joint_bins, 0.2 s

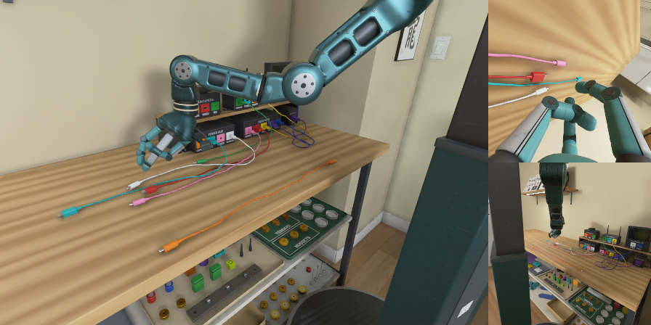R joints -61 40 63 3 -98 -37, 315 561 92, -10 71 -70, -11 69 72, 29, tips 0 29 106, 17 10 152, -17 10 153. Torso joints 723. Base. Camera -311 623 370, 81 -41 -42, -45 -89 1

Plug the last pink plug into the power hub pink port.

125 135 111 129 135 122 50 128 128 128 128 128 128 128 128 128 128 128 128 128
